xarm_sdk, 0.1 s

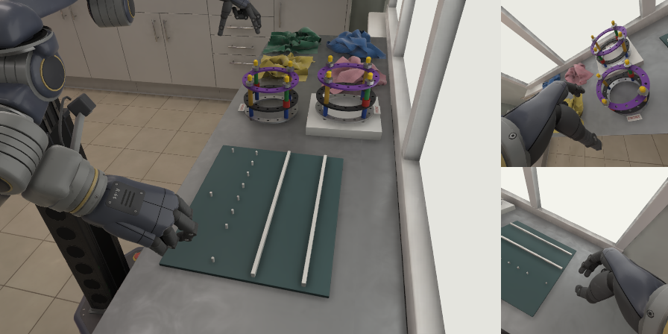R 378 -452 231, 3 34 -94, 100 -9 0, 24, tips 15 27 125, 24 66 125, 7 67 125, -10 40 66, -22 39 60. L 401 375 246, 0 0 -100, -99 -17 0, 96, tips 15 12 123, 23 -106 124, 6 -106 125, -10 -40 66, -21 -39 60. Base. Camera 548 -823 641, -9 78 -62, 100 8 -4
right.set_servo_cartesian([378.1, -452.0, 231.5, -179.9, -20.0, 84.7])
right.set_gripper_position(212)
right.move_thumb(14.8, 27.3, 124.5)
right.move_index(23.7, 66.1, 125.2)
right.move_middle(6.6, 66.5, 125.3)
right.move_ring(-9.8, 39.9, 65.8)
right.move_little(-21.6, 38.9, 59.7)
left.set_servo_cartesian([401.1, 375.4, 245.6, -179.9, 0.1, -80.2])
left.set_gripper_position(850)
left.move_thumb(14.8, 12.4, 122.9)
left.move_index(23.3, -105.7, 124.1)
left.move_middle(6.5, -105.8, 125.2)
left.move_ring(-10.1, -40.1, 66.3)
left.move_little(-21.3, -38.6, 60.0)
base.move(0.0, 0.0, 0.0)

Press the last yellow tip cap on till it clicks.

finish()
